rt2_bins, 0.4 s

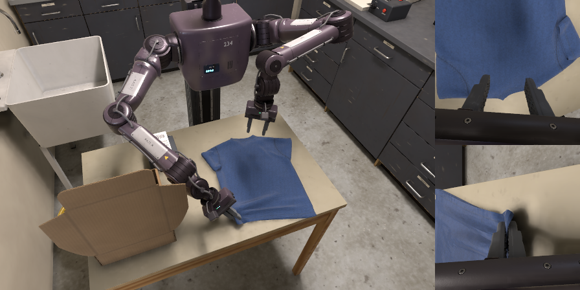R 636 -118 821, 33 58 -74, 11 -81 -58, 3. L 383 62 958, 0 -10 -100, -50 -86 8, 49. Base. Camera 1086 -356 1759, -63 23 -74, 34 94 0

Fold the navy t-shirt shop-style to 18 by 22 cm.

0 128 128 128 128 128 128 243 127 126 127 128 128 121 142 128 128 128
